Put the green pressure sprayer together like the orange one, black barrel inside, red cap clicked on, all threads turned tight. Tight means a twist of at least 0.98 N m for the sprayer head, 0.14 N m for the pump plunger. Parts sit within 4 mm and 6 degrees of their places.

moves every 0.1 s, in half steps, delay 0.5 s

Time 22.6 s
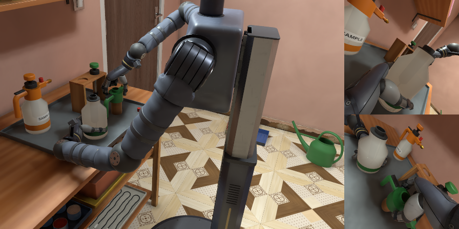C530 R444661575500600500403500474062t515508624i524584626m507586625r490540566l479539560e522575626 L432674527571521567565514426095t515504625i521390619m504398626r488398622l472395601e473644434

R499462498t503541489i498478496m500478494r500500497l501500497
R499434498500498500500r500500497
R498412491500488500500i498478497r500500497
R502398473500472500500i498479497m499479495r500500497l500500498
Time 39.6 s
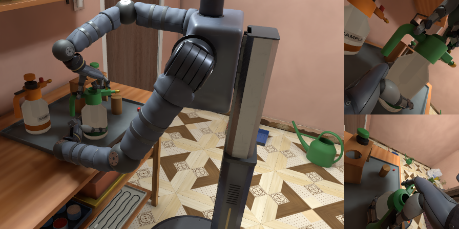C530 R429639528498600502588501547096t514488623i524604625m506607625r490540566l479539559e459569567 L432674527572521567565515425095t515503625i521388619m504398626r488398623l472395601e473644434

R503502500497614500500
R503502500497614500500
R502502499498614501500
R502502499498614501500m499497501e561470571
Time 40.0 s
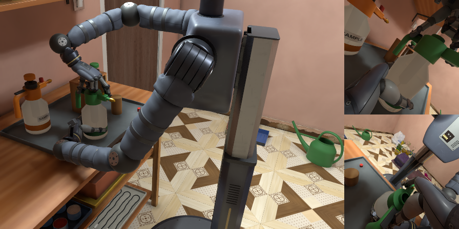C530 R430639528500600503594501465096t516488623i524604625m506607625r490540566l479539559e463571579 L432674527572521567565515425095t515503625i521388619m504398626r488398623l472395601e473645434

R500502497498610501500
R500500497498594501500t501501500
R500500497498576501500
R499502496498566501500
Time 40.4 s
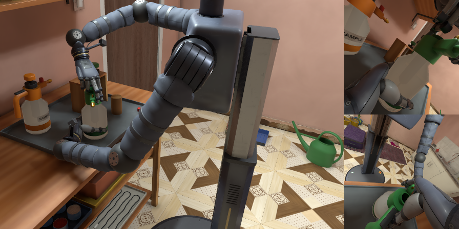C530 R430640527502600502536501407096t516488623i524604625m506607625r490540566l479539559e474570597 L432674527572521566565514425095t515503625i521388619m504398626r488398623l472395601e473645434

R501500494498552501500e491398453
R502498496497538500500e482388425
R498498501500522500500t501501501
hold
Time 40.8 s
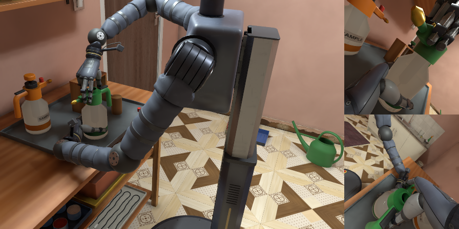C530 R430640527503600500466501406096t516488623i524604625m506607625r490540566l479539559e482558604 L432674527572521567565515425095t515503625i521388619m504398626r488398623l472395601e473645434

R500500503500504500500
Rt502502500m500499500
hold
hold
